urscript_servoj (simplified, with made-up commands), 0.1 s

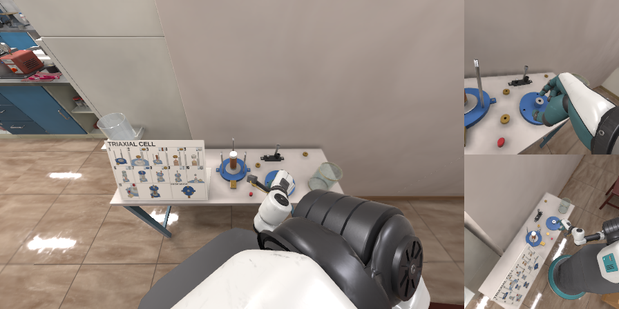R joints -42 12 134 -48 -73 103, 228 -385 143, 42 -23 -88, 14 -94 31, 22, tips 15 21 124, 15 72 125, 6 44 74, -10 40 66, -22 39 59. Torso joints 416. Base. Head -35 50. Camera 54 -48 714, 52 -37 -77, -58 -81 0
servoj([-0.7360, 0.2078, 2.3431, -0.8443, -1.2699, 1.7909])
rq_move(196)
set_thumb([0.015, 0.021, 0.124])
set_index([0.015, 0.072, 0.125])
set_middle([0.006, 0.044, 0.074])
set_ring([-0.010, 0.040, 0.066])
set_little([-0.022, 0.039, 0.059])
set_torso([0.416])
set_base([0.000, 0.000, 0.0000])
set_head([-0.6182, 0.8687])

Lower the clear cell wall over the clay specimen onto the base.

servoj([-0.6432, 0.2625, 2.3623, -0.7518, -1.4438, 1.8836])
set_middle([0.006, 0.044, 0.075])
set_ring([-0.010, 0.041, 0.066])
set_little([-0.021, 0.039, 0.059])
set_base([0.000, 0.000, 0.0001])
